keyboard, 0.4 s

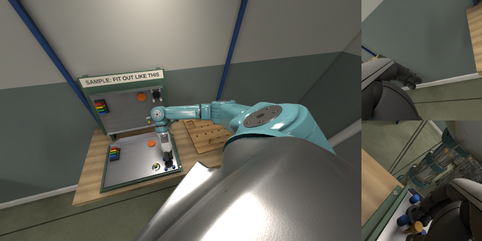R -67 578 313, -3 100 -1, 21 -1 -98, 23, tips 15 28 124, 24 66 125, 6 66 125. L -447 379 -98, 0 100 0, 76 0 -65, 96, tips 15 12 123, 21 -106 124, 4 -106 125. Base. Head -50 46. Camera 633, 0 72 69, 100 0 0

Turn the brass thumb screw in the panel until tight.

R> r1 x7 thumb 0 4 0 index 0 -4 0 middle 0 -5 0
